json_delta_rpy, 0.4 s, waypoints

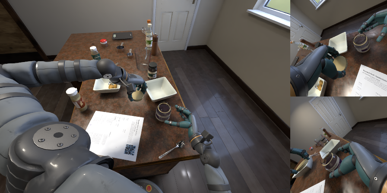R 429 120 991, 0 96 -26, 100 0 0, 92, tips 15 -7 124, 21 97 127, 4 102 126, -13 102 122, -27 98 106. L 383 299 1049, -1 0 -100, -98 18 1, 55, tips 15 -11 124, 21 -81 125, 4 -82 126, -13 -75 121, -28 -77 109. Camera 115 49 1470, 51 39 -76, 61 -80 0

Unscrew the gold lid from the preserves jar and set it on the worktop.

{"right": {"position": {"x": 8.1, "y": -74.1, "z": 23.1}, "rotation": {"roll": -0.1, "pitch": 0.1, "yaw": 1.6}, "grip": 0.89, "thumb": {"thumb_x": 0.0, "thumb_y": 5.3, "thumb_z": 1.1}, "index": {"index_x": 0.0, "index_y": 2.6, "index_z": -1.1}, "middle": {"middle_x": 0.0, "middle_y": -2.1, "middle_z": -0.5}, "ring": {"ring_x": 0.0, "ring_y": -2.0, "ring_z": 0.0}, "little": {"little_x": -0.9, "little_y": 1.5, "little_z": -0.8}}, "left": {"position": {"x": -9.2, "y": 29.6, "z": -63.4}, "rotation": {"roll": 0.1, "pitch": -0.7, "yaw": -13.8}, "grip": 0.42, "thumb": {"thumb_x": 0.5, "thumb_y": -20.1, "thumb_z": -2.6}, "index": {"index_x": -0.9, "index_y": 11.1, "index_z": -1.1}, "middle": {"middle_x": 0.5, "middle_y": 9.2, "middle_z": -1.8}, "ring": {"ring_x": 0.4, "ring_y": 2.2, "ring_z": -0.8}, "little": {"little_x": 0.1, "little_y": 0.1, "little_z": 0.0}}}
